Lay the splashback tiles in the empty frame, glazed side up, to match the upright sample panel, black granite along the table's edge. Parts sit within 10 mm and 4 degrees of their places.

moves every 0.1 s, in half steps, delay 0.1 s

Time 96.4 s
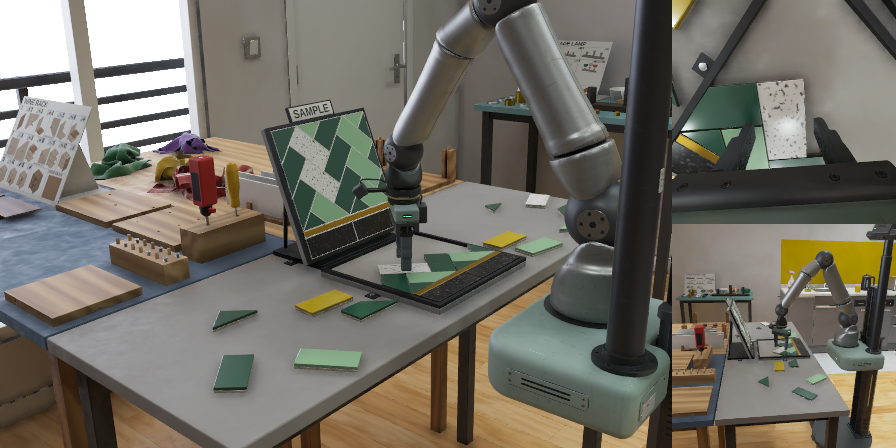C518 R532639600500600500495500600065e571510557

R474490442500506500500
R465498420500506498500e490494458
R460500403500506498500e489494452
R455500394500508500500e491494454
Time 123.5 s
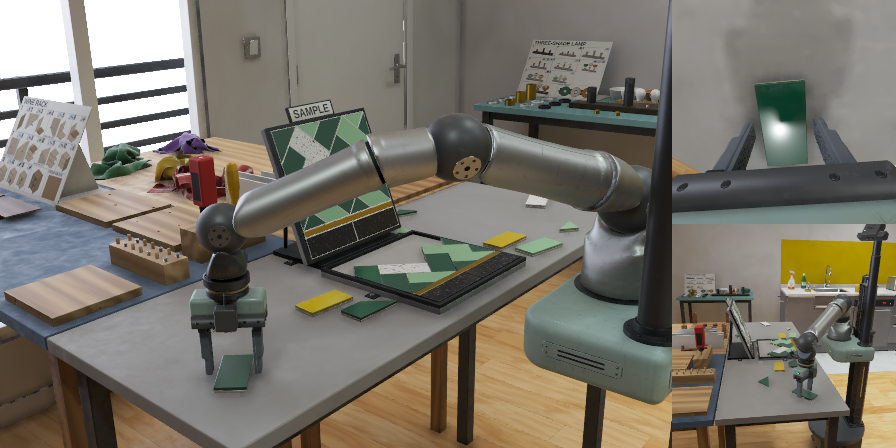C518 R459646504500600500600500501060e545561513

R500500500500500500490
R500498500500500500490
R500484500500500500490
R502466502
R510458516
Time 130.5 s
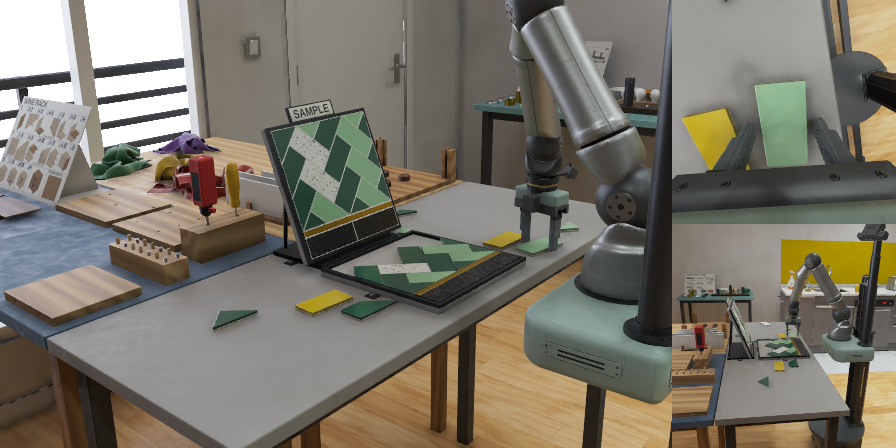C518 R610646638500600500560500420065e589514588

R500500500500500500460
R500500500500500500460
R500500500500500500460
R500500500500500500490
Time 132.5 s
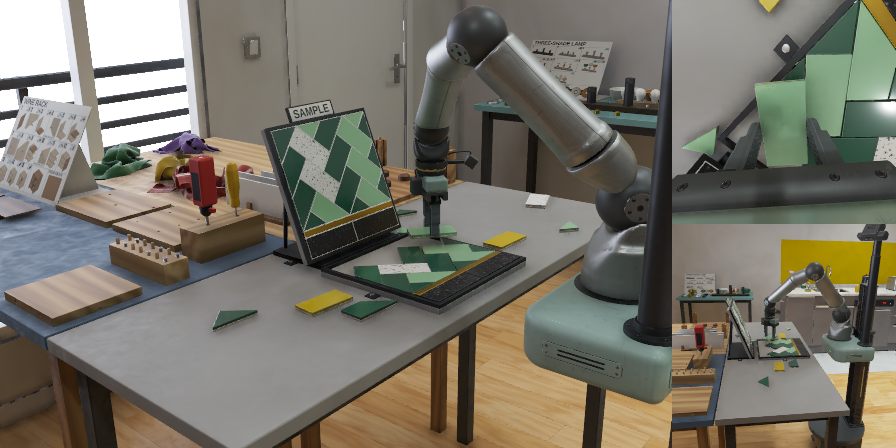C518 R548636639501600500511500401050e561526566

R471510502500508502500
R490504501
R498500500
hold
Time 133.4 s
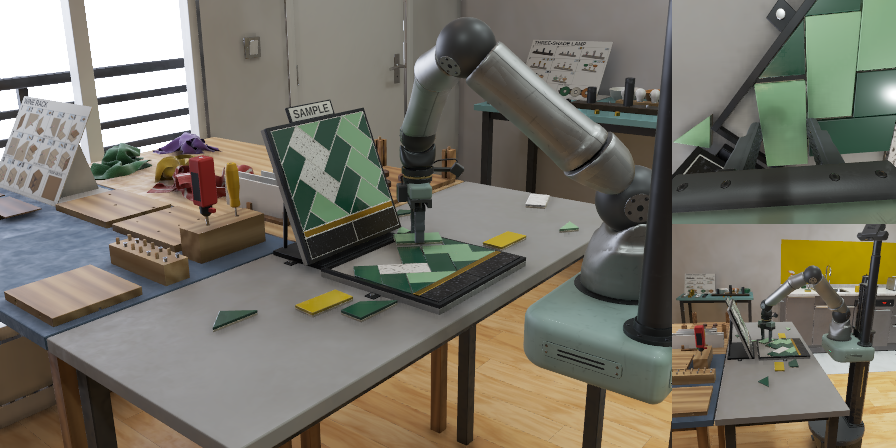C518 R543640640500600500505500400050e556530566

R502508498
R505502497
hold
hold
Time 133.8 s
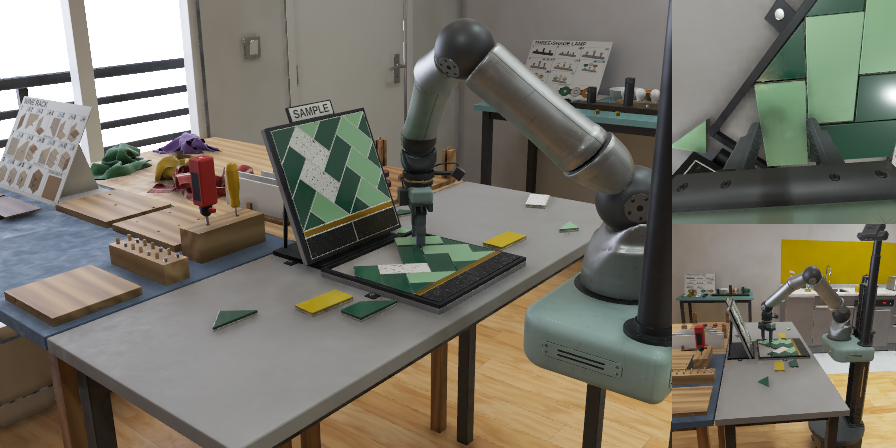C518 R543642639500600500505500400050e556531567

R500500500
hold
R500500500500500500510
R500500500500500500507
hold
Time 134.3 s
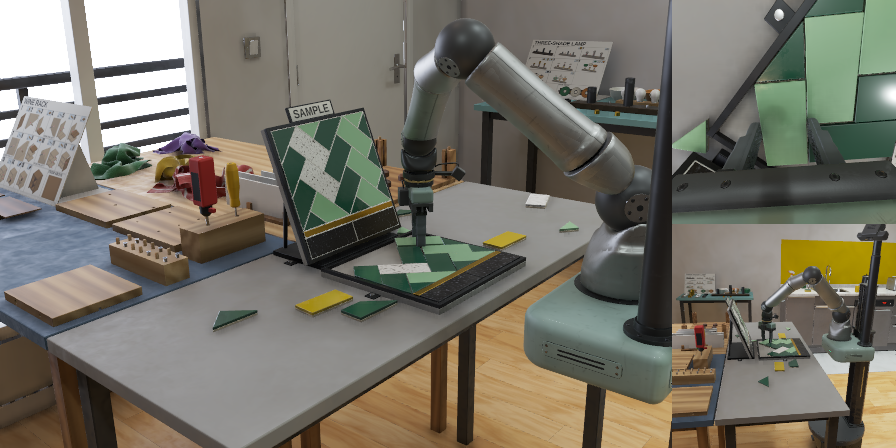C518 R543642640500600500505500400060e556531566

hold
R500498500
R500484500
R500472502
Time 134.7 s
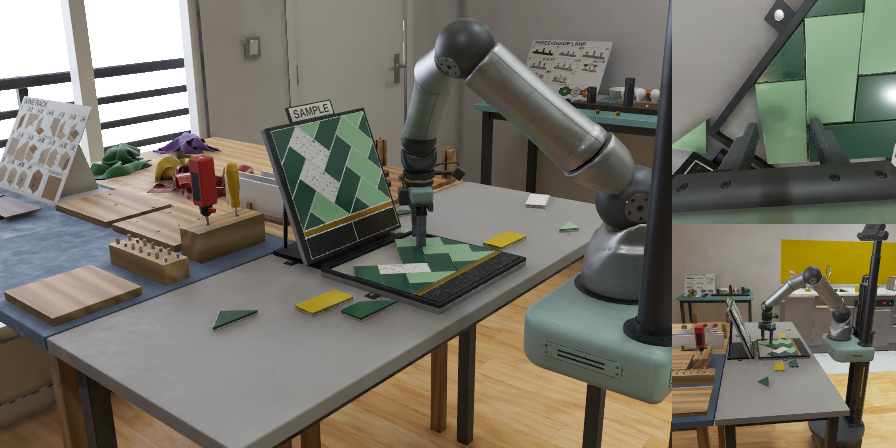C518 R543641639500600500505500400057e556531566

R500474514500496500500
R500482530500492502500
R505490549499488504500
R508496566499482506500
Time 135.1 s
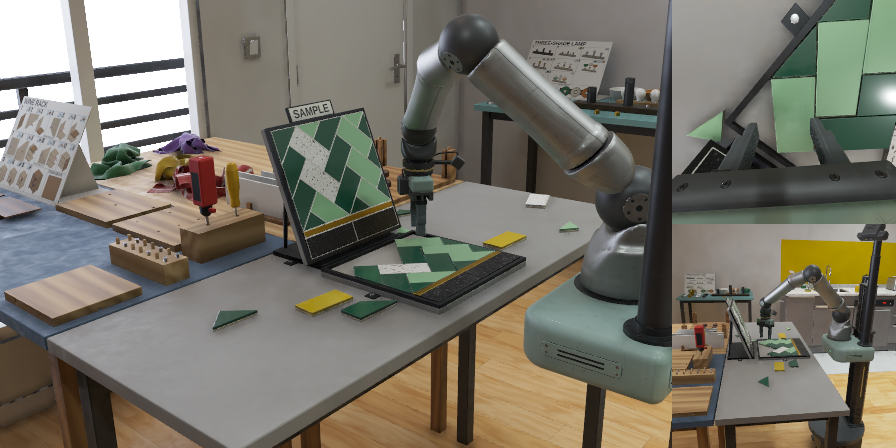C518 R543636644499600500510500400057e558529568

R515500579497476506500
R520500586497476506500e507524574
R523500588499476506500
R523502588499474506500
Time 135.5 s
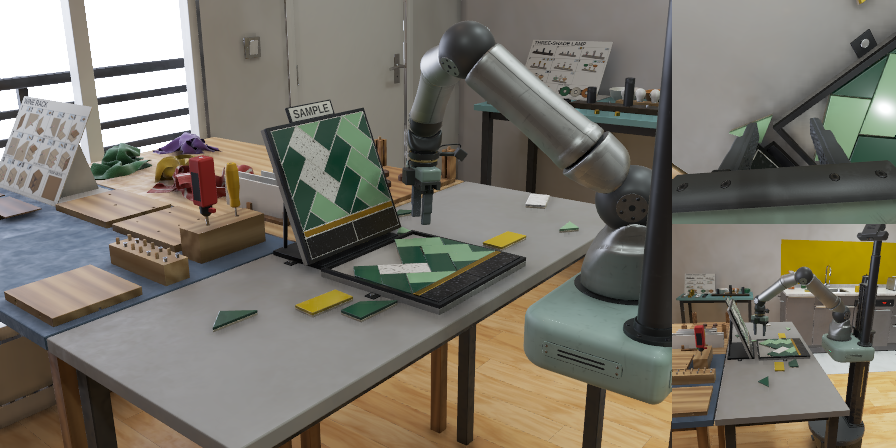C518 R547636662495600498526499404057e559533582

R519500590499478506500
R511500589499482506500
R499500589499486504500
R489500589499490504500
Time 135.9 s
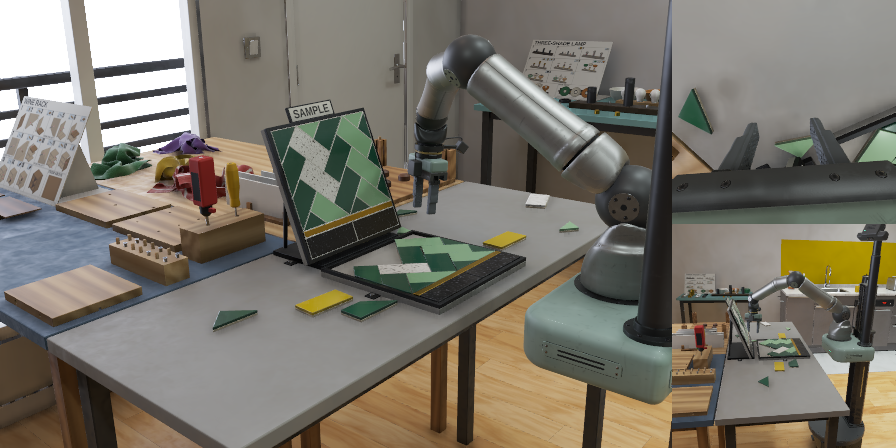C518 R550636682492600496542500409057e563540600

R475502587
R467504584
R461514571
R463520557
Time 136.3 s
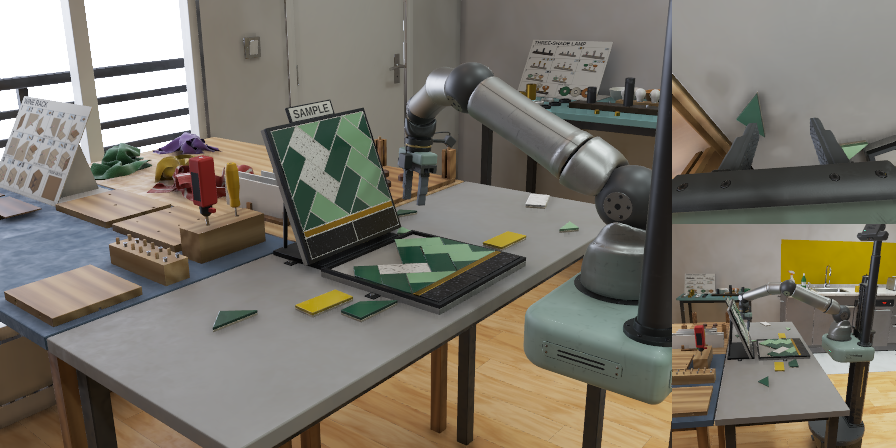C518 R545637700491599495545499411057e567554616

R470520540
R478518525
R488522512
R495526505
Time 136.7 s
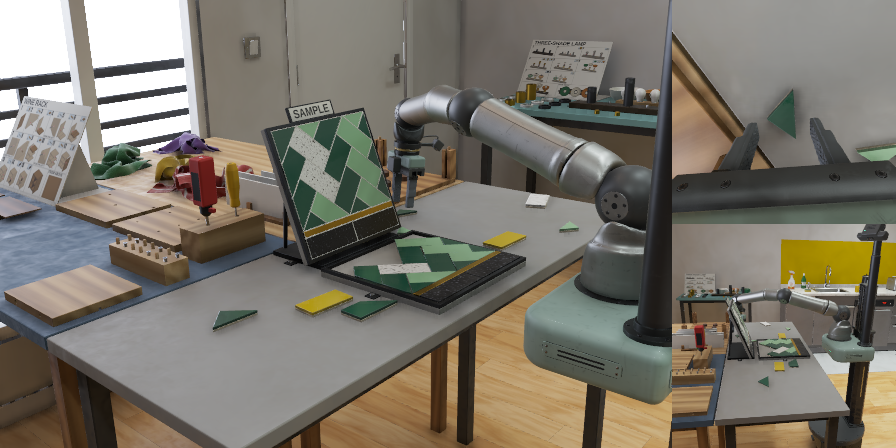C518 R539641708491599495545500411057e570568625

R498522502
R500516500
R500510498
hold
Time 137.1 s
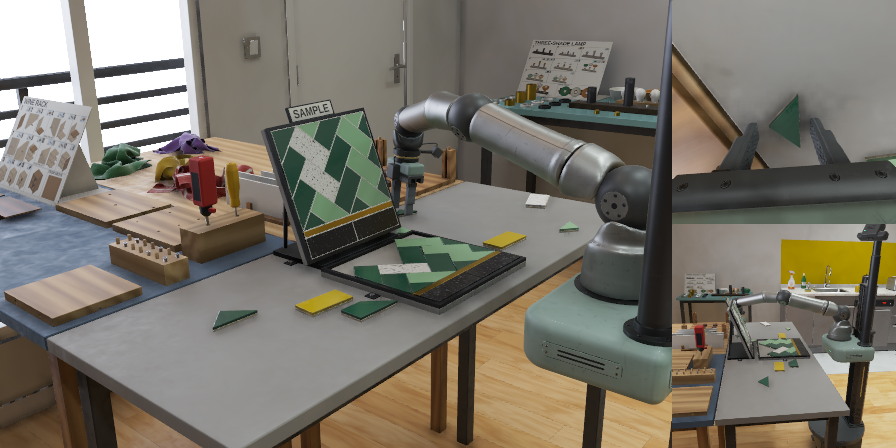C518 R539645708490599495544500410057e570571626

R500500500
hold
R500500500500500500460
R500500500500500500460
R500500500500500500461
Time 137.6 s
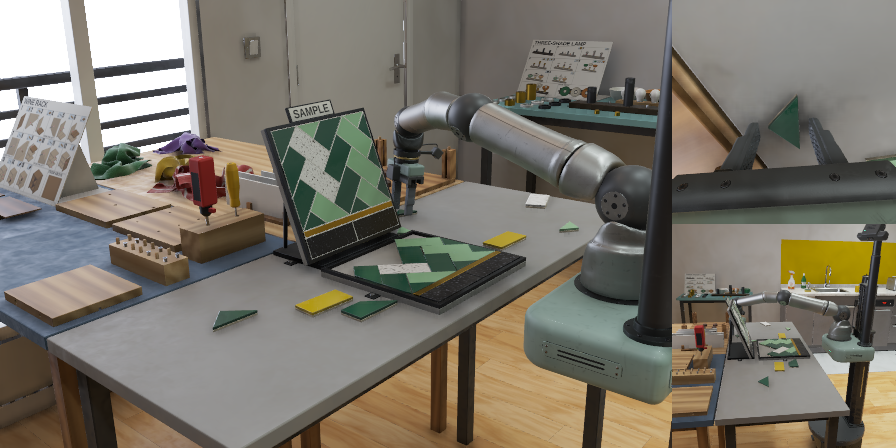C518 R539646708490599495544500410054e570571626

hold
R500496500
R500482500
R500466498500498498500
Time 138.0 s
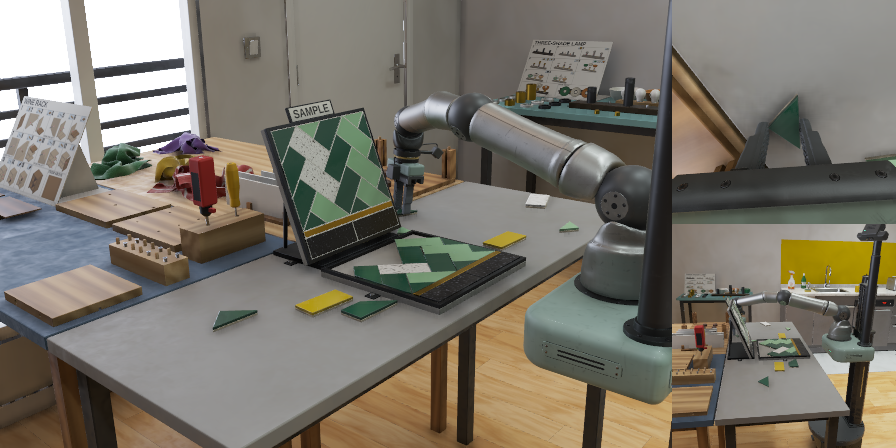C518 R539645708490599495544500410034e570571626

R508460489500488498500e494474485
R516462476500474500500e490456474
R523472455500456500500e485438461
R529484438500440500500e487428452
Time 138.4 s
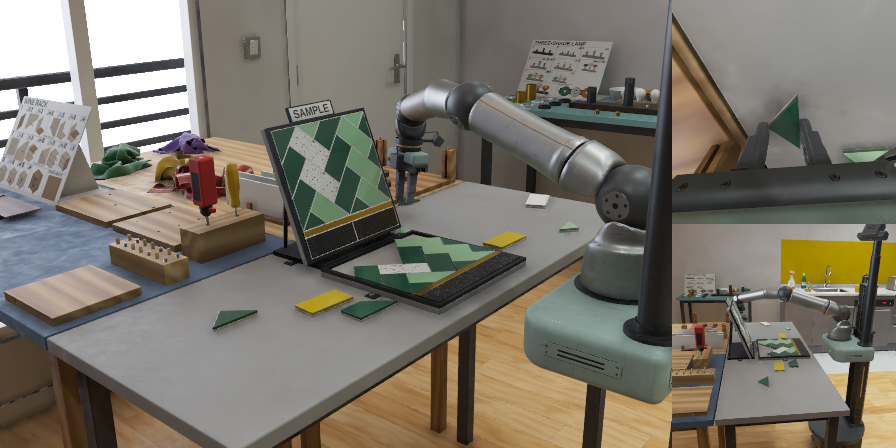C518 R541637705491599495557501418034e569564623

R530494422498430500500e490428446
R531498414498422498500
R528498409498418498500
R522498406498418498500
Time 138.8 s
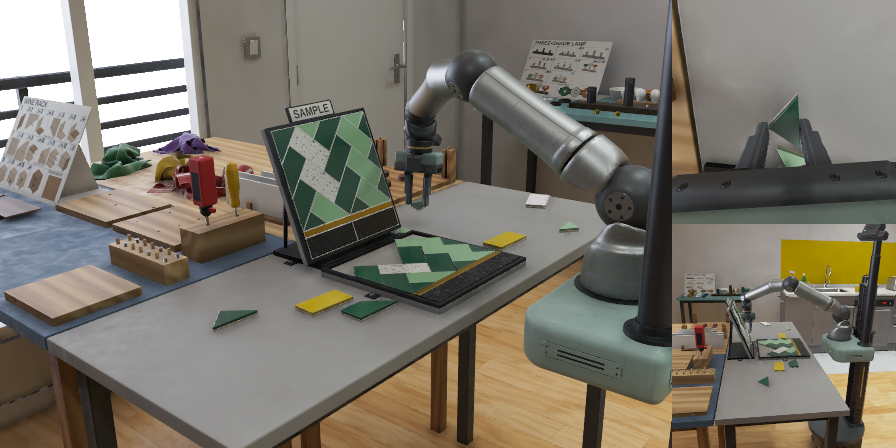C518 R548636687496599491592500460034e567548611

R518500408500418500500
R512500407500418500500
R508500406498418498500
R502500407498420498500e512452443
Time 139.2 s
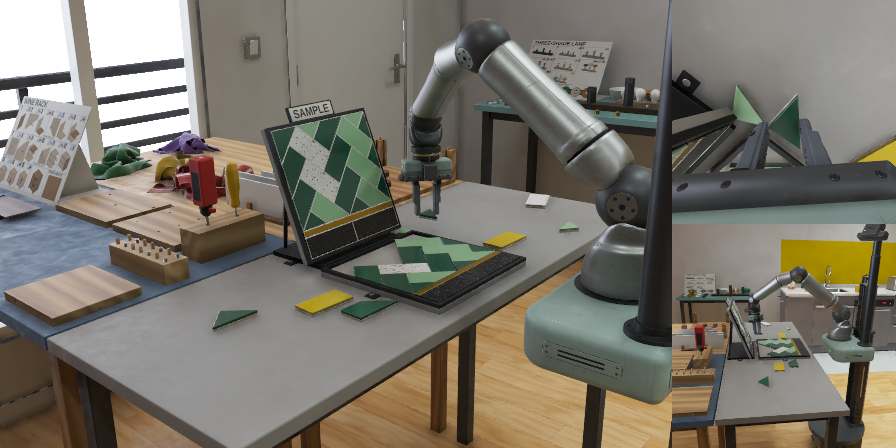C518 R551636667502600490598500521034e569533598

R492502418500426500500e510462449
R482506433500436500500
R478510460500454500500
R476510484498472500500
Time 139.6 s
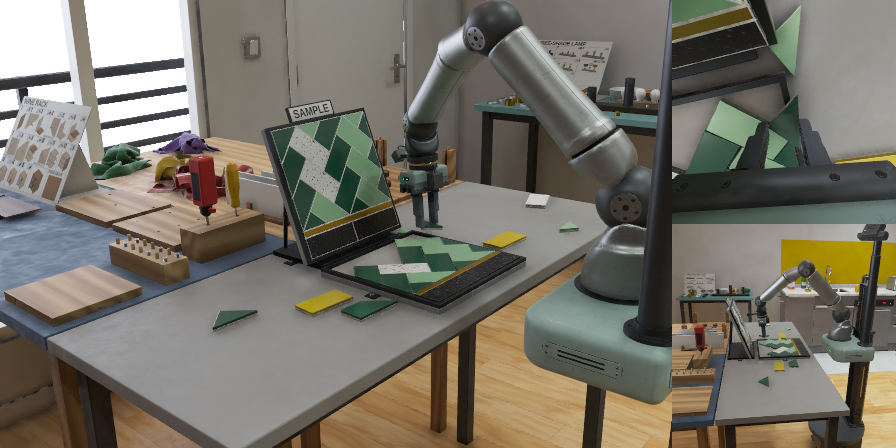C518 R549637650507600493573500568034e572524588

R484506498498486500500
hold
hold
R500508500
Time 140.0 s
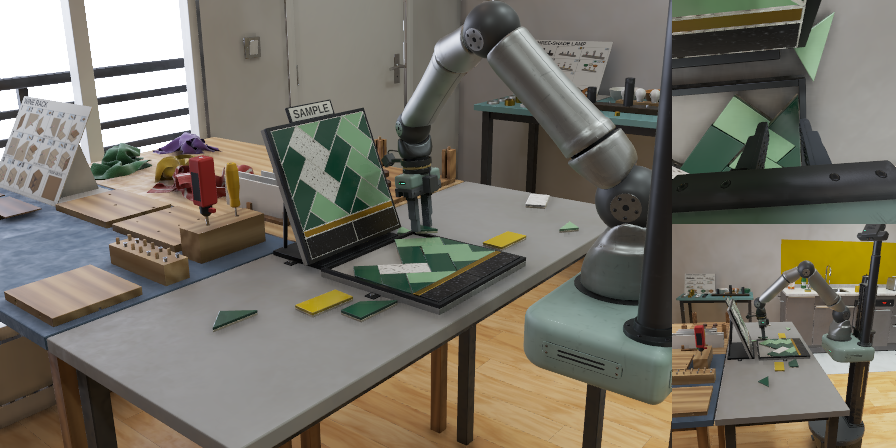C518 R546638649508599493567500574034e571525587

R500516500
R500518500502500500500
R500516500
R502508498
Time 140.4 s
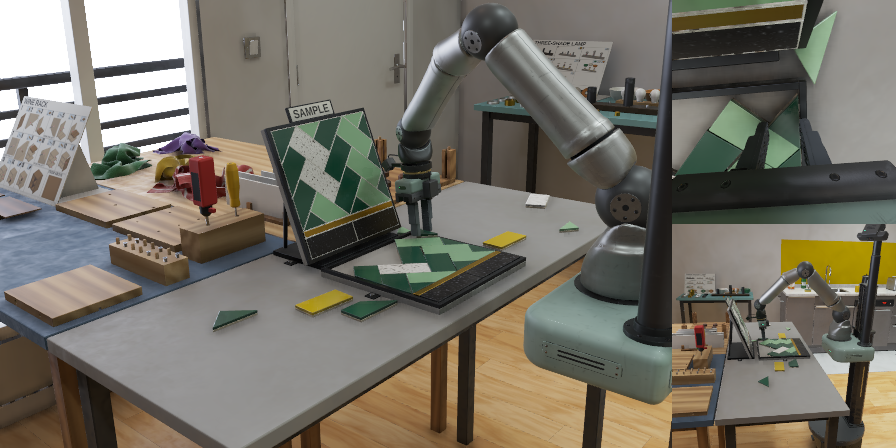C518 R546640649507599493567500574034e570526588

R506502499
hold
hold
hold
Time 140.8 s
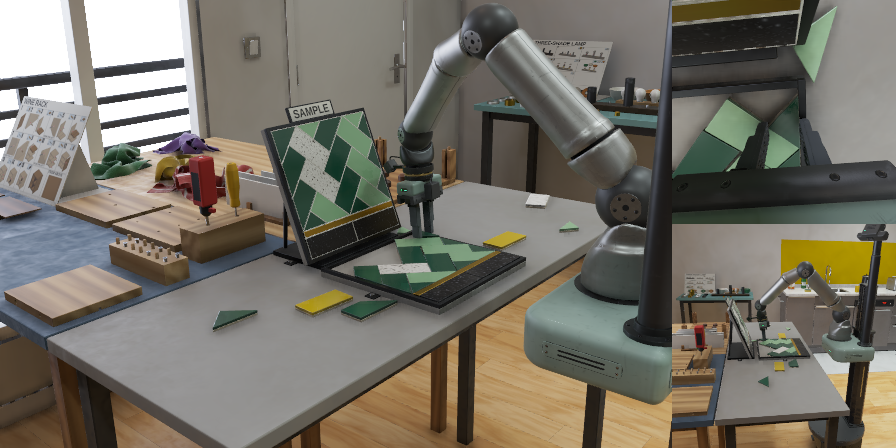C518 R547642649507600493567500574034e570526588

R500500500500500500516
hold
hold
hold
